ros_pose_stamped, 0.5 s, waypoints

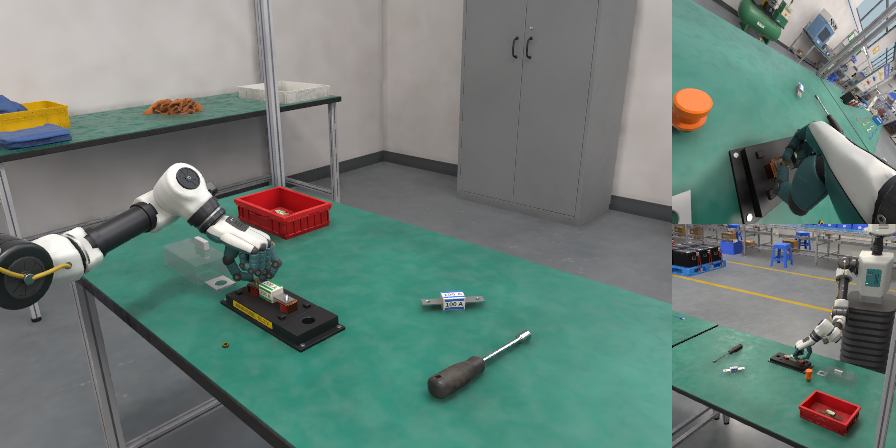R 598 -299 44, -3 -11 -99, 46 -88 9, 2, tips 17 35 106, 18 59 109, 7 45 63, -10 41 57, -22 42 52. Base. Camera -121 -950 513, 78 51 -35, 53 -84 -4
pose: {position: {x: 0.5982, y: -0.2992, z: 0.0439}, orientation: {x: 0.970, y: 0.235, z: -0.027, w: 0.051}}
gripper: {position: 0.0015}
thumb: {thumb_x: 0.0175, thumb_y: 0.0352, thumb_z: 0.1057}
index: {index_x: 0.0183, index_y: 0.0587, index_z: 0.1086}
middle: {middle_x: 0.0067, middle_y: 0.0447, middle_z: 0.0629}
ring: {ring_x: -0.0098, ring_y: 0.0407, ring_z: 0.0571}
little: {little_x: -0.0223, little_y: 0.0417, little_z: 0.0516}
base: {forward: 0.0000, left: 0.0000, turn_left: 0.000}

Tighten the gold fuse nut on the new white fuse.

pose: {position: {x: 0.5999, y: -0.3025, z: 0.0438}, orientation: {x: 0.730, y: 0.681, z: -0.052, w: 0.029}}
gripper: {position: 0.0026}
thumb: {thumb_x: 0.0173, thumb_y: 0.0337, thumb_z: 0.1063}
index: {index_x: 0.0180, index_y: 0.0607, index_z: 0.1087}
middle: {middle_x: 0.0067, middle_y: 0.0437, middle_z: 0.0679}
ring: {ring_x: -0.0098, ring_y: 0.0397, ring_z: 0.0603}
little: {little_x: -0.0213, little_y: 0.0397, little_z: 0.0538}
base: {forward: 0.0002, left: 0.0000, turn_left: 0.000}
